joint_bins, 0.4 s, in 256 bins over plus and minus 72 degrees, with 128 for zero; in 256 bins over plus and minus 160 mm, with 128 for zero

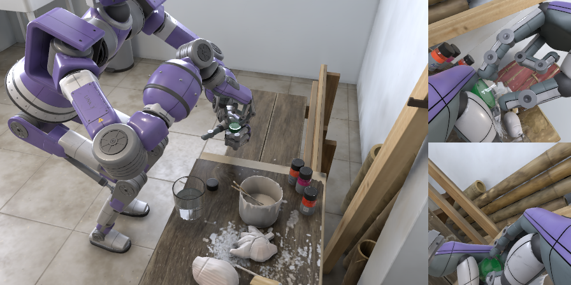R joints 108 45 -57 129 53 -93 56, 525 -100 370, 0 0 -100, 97 26 0, 21, tips 15 25 125, 24 61 126, 6 62 126, -10 43 56. L joints 86 28 -74 101 60 0 79, 508 -160 331, -25 -97 0, -97 25 0, 30, tips 15 12 123, 20 -33 75, 5 -32 74, -9 -28 69. Torso joints 160. Camera 677 -895 942, -20 75 -63, 97 26 0

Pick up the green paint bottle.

128 128 128 128 128 128 128 73 128 123 128 128 133 128 128 132 128 128 128 128 128 128 128 128 128 128 128 82 128 128 128 128 128 128 128 128 128 128 128 128 128
